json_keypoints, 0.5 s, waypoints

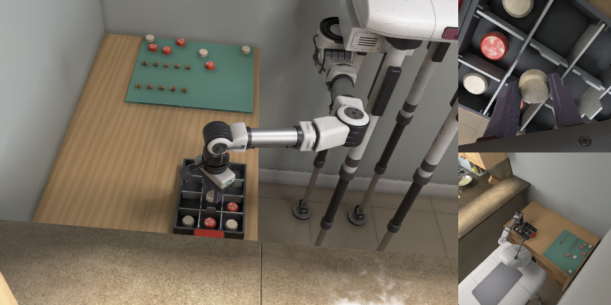R 592 467 74, 0 0 -100, 70 -72 0, 31. Base. Camera 602 1287 1140, -4 -68 -74, -100 -3 8
{"arm": {"points": [592.1, 467.2, 194.3, 574.7, 485.7, 74.2, 610.2, 449.0, 74.3]}, "base": [0.0, 0.0, 0.000]}

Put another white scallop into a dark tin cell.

{"arm": {"points": [591.1, 466.4, 155.2, 574.0, 484.4, 35.2, 608.7, 448.5, 35.3]}}
